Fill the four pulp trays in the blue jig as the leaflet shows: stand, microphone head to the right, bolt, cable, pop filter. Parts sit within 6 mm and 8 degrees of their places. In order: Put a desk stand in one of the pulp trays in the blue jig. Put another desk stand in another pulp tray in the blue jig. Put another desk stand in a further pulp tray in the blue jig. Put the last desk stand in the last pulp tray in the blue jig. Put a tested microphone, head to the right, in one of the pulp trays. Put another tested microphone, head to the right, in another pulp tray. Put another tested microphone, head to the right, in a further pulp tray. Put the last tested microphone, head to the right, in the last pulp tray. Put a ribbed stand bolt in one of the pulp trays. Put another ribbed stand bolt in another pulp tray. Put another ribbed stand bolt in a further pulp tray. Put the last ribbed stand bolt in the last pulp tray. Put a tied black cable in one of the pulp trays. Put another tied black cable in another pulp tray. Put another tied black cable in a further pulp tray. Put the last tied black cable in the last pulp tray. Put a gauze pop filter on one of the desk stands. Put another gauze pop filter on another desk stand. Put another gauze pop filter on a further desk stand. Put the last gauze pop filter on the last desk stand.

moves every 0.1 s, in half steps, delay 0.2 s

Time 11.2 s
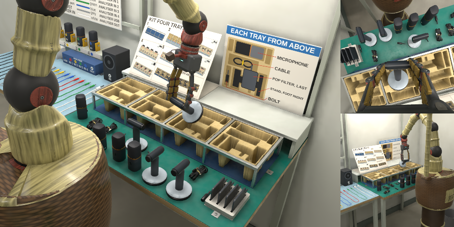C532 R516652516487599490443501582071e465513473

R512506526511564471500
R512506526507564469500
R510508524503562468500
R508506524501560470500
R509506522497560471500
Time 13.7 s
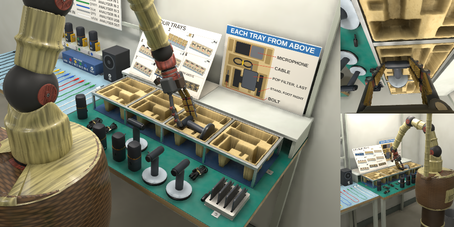C532 R523681530535589473561500579075e462535496

R500498498
hold
R501494496
R501474496503500505500
R500454490508500512504
R498446465520500526500
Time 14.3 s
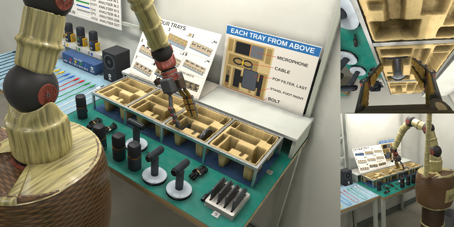C532 R523681530535589472561500579088e462535497

R497454435532500542500
R500470415536500549500
R501488411537500547500
R499500411536500549500
R497502408538502551500
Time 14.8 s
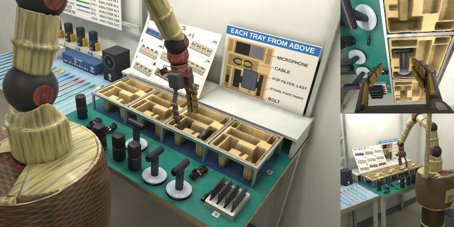C532 R522671520512599490561501579092e466521480

R498500404540502551500
R495500398542500554500
R493500395543500556500
R493500395543500558500
R493500395543500558500
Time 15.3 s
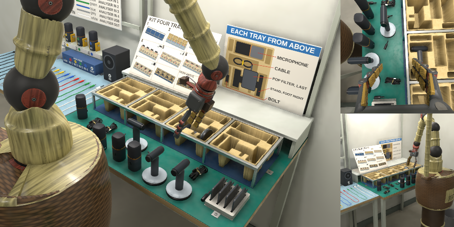C532 R521672497469592523561500579092e484524458

R491500395543500556500
R489498397543500556500
R489498397541500556500
R491498407536500551500
R492498428530498541500
